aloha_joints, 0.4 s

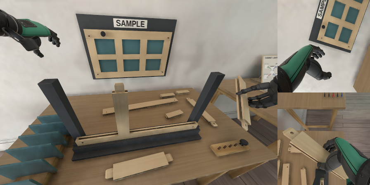R joints 104 100 -78 95 -101 87 -64, 444 -603 1015, 57 32 -76, -26 -81 -53, 48, tips 15 15 124, 21 77 126, 4 77 125, -12 77 122, -27 72 109. L joints 79 45 -29 95 42 -71 -12, 673 295 1194, 62 31 -72, -75 51 -42, 66, tips 15 -6 124, 21 -88 126, 4 -87 126, -12 -88 122, -28 -89 109. Torso joints 205. Base. Head -10 24. Camera 169 -16 1272, 82 -16 -56, -17 -98 3
[1.387, 0.777, -0.507, 1.667, 0.732, -1.244, -0.208, 0.69, 0.015, -0.006, 0.124, 0.021, -0.088, 0.126, 0.004, -0.087, 0.126, -0.012, -0.088, 0.122, -0.028, -0.089, 0.109, 1.815, 1.746, -1.366, 1.652, -1.766, 1.514, -1.114, 0.50, 0.015, 0.015, 0.124, 0.021, 0.077, 0.126, 0.004, 0.077, 0.125, -0.012, 0.077, 0.122, -0.027, 0.072, 0.109, 0.205, 0.000, 0.000, 0.000, -0.174, 0.418]

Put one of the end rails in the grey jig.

[1.386, 0.778, -0.507, 1.667, 0.732, -1.243, -0.208, 0.69, 0.015, -0.006, 0.124, 0.021, -0.088, 0.126, 0.004, -0.088, 0.126, -0.013, -0.089, 0.122, -0.027, -0.089, 0.109, 1.897, 1.824, -1.229, 1.831, -1.584, 1.590, -0.779, 0.34, 0.018, 0.054, 0.112, 0.020, 0.052, 0.120, 0.004, 0.066, 0.122, -0.012, 0.070, 0.121, -0.027, 0.072, 0.109, 0.205, 0.000, 0.000, 0.000, -0.173, 0.418]
